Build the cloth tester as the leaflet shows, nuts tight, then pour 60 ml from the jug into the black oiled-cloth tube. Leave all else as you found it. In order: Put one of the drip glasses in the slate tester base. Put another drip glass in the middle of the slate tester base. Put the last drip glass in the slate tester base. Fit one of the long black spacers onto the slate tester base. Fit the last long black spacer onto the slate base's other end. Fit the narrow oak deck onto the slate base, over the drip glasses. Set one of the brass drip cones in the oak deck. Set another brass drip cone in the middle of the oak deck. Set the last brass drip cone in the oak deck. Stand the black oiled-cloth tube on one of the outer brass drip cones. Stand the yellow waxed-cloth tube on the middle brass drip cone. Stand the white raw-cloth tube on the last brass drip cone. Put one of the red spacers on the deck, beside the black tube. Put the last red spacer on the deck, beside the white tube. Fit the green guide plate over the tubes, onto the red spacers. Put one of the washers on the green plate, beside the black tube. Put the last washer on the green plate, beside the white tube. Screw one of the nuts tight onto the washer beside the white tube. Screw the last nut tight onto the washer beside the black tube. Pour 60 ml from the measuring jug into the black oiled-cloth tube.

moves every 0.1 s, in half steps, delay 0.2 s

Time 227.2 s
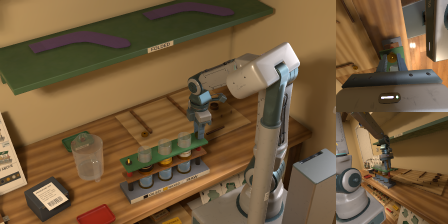C537 R524790599500600500518500402027e574685545

R498500500502518502500
R500500500500466500500
R502500500500422500500
R500500500500398500500
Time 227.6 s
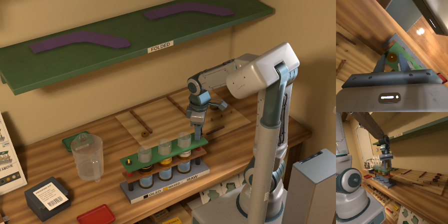C537 R524790599500600500482500402037e574685544

R500500500500386500500
R500500500500384500500
R500500500500384500500
R500500500500384500500
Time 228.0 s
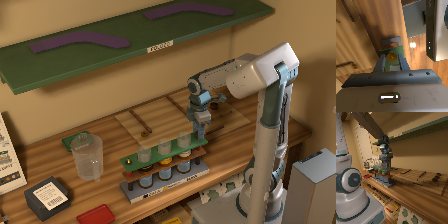C537 R524790599500600500553500415037e575685544

R500500500500384498500
R500500500500384498500
R500500500500384500500
R500498500500384500500e507500507
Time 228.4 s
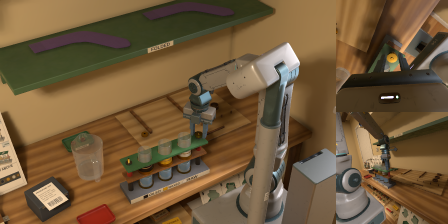C537 R524790599500600500598500479037e575685545

R500500500500384500500
R498500500500382498500
R502500502500384498500
R502500500500384500500
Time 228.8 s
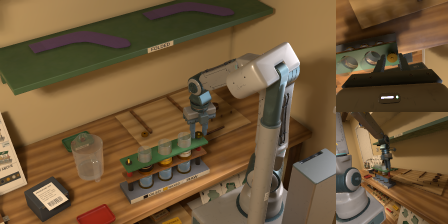C537 R524790599499600500583500556037e576685545

R502500500500384500500
R500500500500384500500
R498500500500384500500
R500500500500384500500
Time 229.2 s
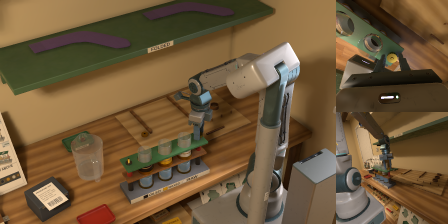C537 R524790599500600500527500596037e576685545

R500500500500384500500
R500500500500384498500
R500500500500384498500
R500500500500386500500
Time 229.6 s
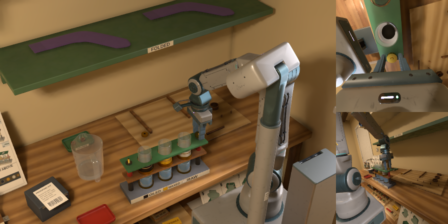C537 R524790599500600500450500587037e576685546

R500498500500404500500
R500500500500426500500
R500500500500458500500
hold
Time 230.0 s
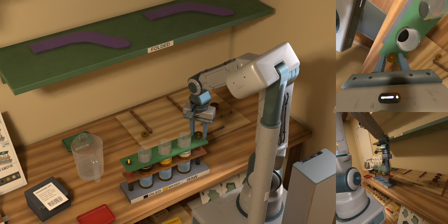C537 R524790599500600500403500523037e576685546

hold
hold
R500500500500524500487
R500500500500552500500
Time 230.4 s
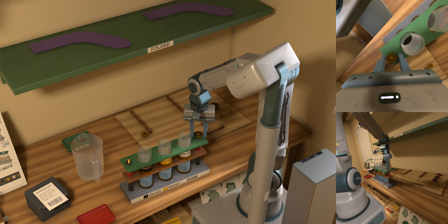C537 R524790599500600500401500510037e576685546

R500500500500584502500
R500500502500602502500
R500500502500614500496
R500500500500616500500
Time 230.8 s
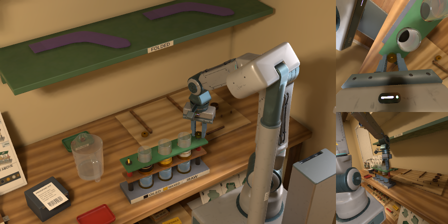C537 R524790599500600500413500549027e576685546

R500500500500616500500
R500500500500616500500
R500500500500616500500
R500500500500616500500
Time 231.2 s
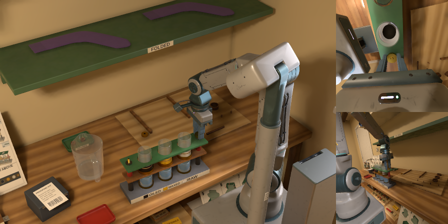C537 R524790599500600500474500597027e575685545

R500500500500616500500
R500500500500616500500
R500500500500616500500
R500500500500616500500
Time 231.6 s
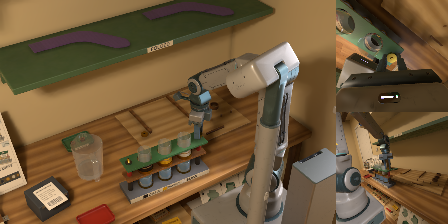C537 R524790599500600500542500591027e575685545

R500500500500618500500
R500500498500618500500
R500500498500616500500
R500500498500616500500
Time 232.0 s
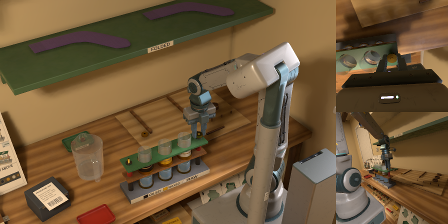C537 R524790599500600500597500522027e575685545

R500500498500616500500
R498500498500616500500
R498500498500616502500
R498500498500616502500
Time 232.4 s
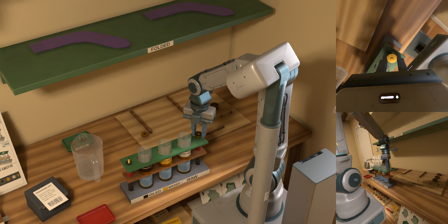C537 R524790599500600500584500445027e574685545

R498500498500616502500
R498500500500614500500
R498500500500596500500
R498500500500570500510
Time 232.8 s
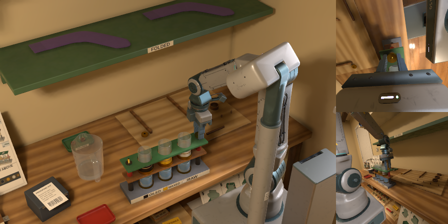C537 R525790599500600500519500402027e574685544

R498500500500518502500
R498500500500466500500
R500500500500422500500
R500500500500396500500e507500505
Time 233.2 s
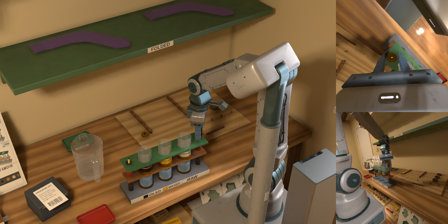C537 R524790599500600500482500402037e574685544

R500500500500386500500
R500500500500382500500
R500500502500384500500
R500500500500384500500
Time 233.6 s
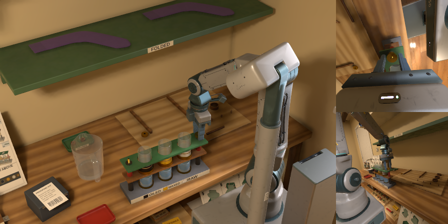C537 R524790599500600500553500415037e575685545

R500500500500384500500
R500500500500384500500
R500500500500384500500
R500500500500384500500
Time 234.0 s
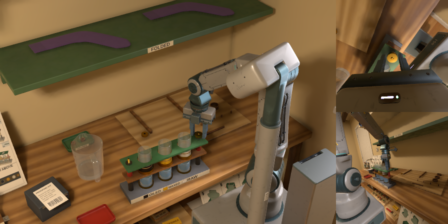C537 R524790599500600500595500469037e575685545

R500500500500384500500
R500500500500384500500
R500500500500384498500
R500500500500384498500
